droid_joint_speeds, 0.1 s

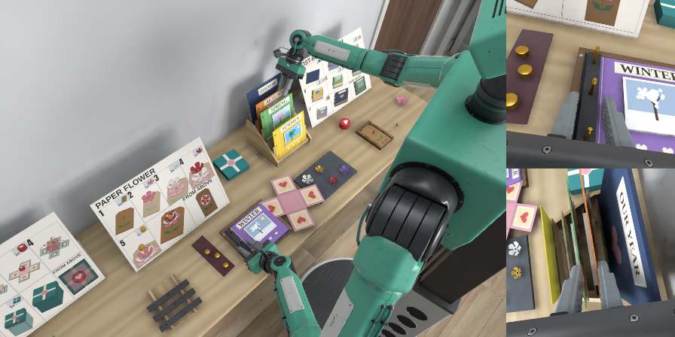R joints 43 33 -33 59 -104 87 -71, 684 -322 1031, -2 51 -86, 97 -19 -14, 18. L joints -7 36 -46 91 125 28 93, 451 227 831, 83 -16 -53, -19 -98 1, 29. Torso joints 911. Base. Camera 112 671 2068, 34 -48 -81, -80 -60 1

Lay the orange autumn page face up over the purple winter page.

[0.00, 0.00, 0.00, 0.00, 0.00, 0.00, 0.00, 1.00, 0.00, 0.00, 0.00, 0.00, 0.00, 0.00, 0.00, 0.74, 0.000, 0.000, 0.000, 0.00]
